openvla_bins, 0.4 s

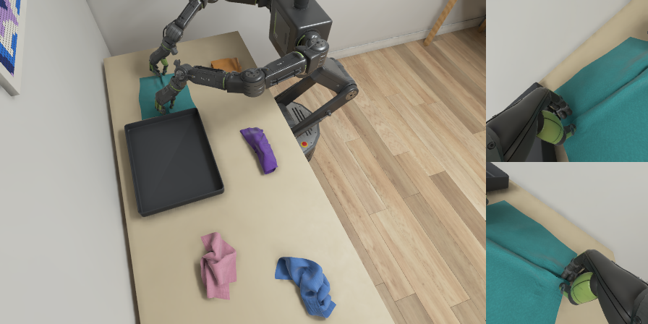R -411 -445 1483, 0 58 82, -97 21 -15, 9, tips 16 37 123, 21 60 125, 4 62 125, -13 60 122, -27 62 110. L -352 -255 1369, -3 52 85, 96 -21 16, 18, tips 15 -31 124, 21 -64 125, 4 -64 125, -12 -63 122, -28 -65 109. Base. Camera 1835, 0 -52 -85

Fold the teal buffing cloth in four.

123 127 124 128 128 128 122 128 118 128 128 138 128 128 138 128 128 136 128 128 140 128 125 129 123 128 128 128 127 128 137 128 128 118 128 128 117 128 128 117 128 128 117 128 128 128 128
